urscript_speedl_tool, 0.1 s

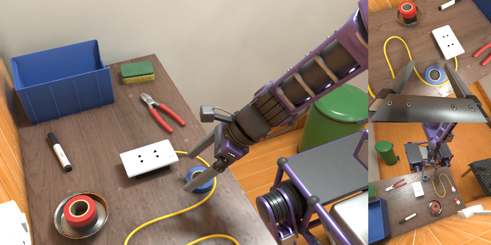R 9 624 493, -60 80 4, 8 2 100, 80. Camera 1414, -1 70 71, 100 1 0

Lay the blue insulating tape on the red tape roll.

speedl(in_tool([-0.101, 0.050, -0.015, -0.06, 0.00, 0.09]), a=5)
rq_move(0)
